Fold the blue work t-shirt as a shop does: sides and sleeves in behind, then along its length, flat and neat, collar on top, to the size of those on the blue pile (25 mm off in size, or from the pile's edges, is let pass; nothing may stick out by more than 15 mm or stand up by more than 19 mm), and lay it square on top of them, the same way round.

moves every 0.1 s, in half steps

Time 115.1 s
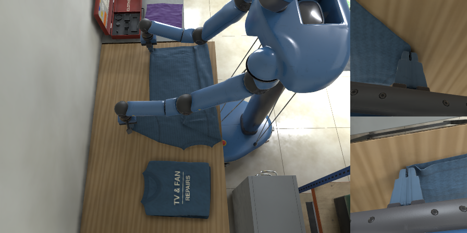C567 R451874524504600500600496505003e527822510 L428872394502600500400502492002e505802394

R502490500500500506500 L504466500500500508500
R502490500500500506500 L506464500500500508500
R502490500500500506500 L508464500500500510500
R502488500500500508500 L510460500500500512500
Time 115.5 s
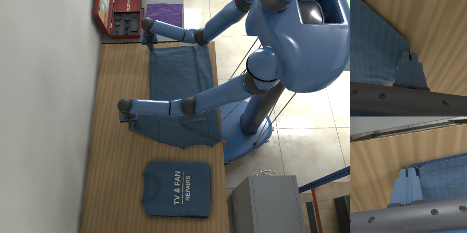C567 R451872524499600500600501505002e529824510 L429864394495600499400495492002e511809394

R502488500500500508500 L512458500500500512500
R504486500500500508500 L516458502500500512500
R506486500500500508500 L520456503502500512500
R506488500500500508500 L522456501502500512500
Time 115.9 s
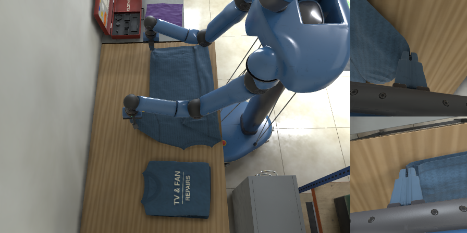C567 R452869524492600499600508505002e533826509 L433854395485599500401485492002e518815394

R504486500500500508500 L526456501500500512500
R506486500500500508500 L530458503500500514500
R506488502500500510500 L532458503500500514500
R508488502500500510500 L534460503500500514500
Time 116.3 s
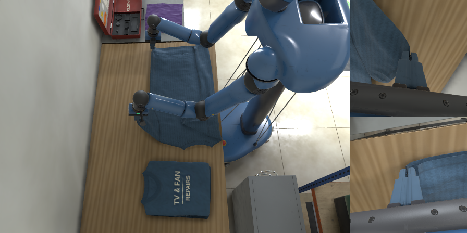C567 R453866524485599499599515505002e537828509 L439844395474597500404474492002e526821394

R508488500500500508500 L536462503500500514500
R508486500500500508500 L540464501500500514500
R508488500500500508500 L540466501500500512500
R508488500500500508500 L542470503500500512500
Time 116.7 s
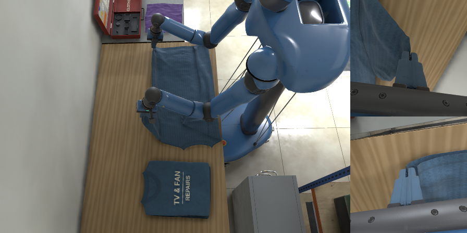C567 R455863524479598499598521505002e541829508 L448836396464593499407465492002e534826394

R510490500500500508500 L542472503500500512500
R510490500500500508500 L542476503500500512500
R510490500500500508500 L542478503500500512500
R510492500500500508500 L540480503500500512500
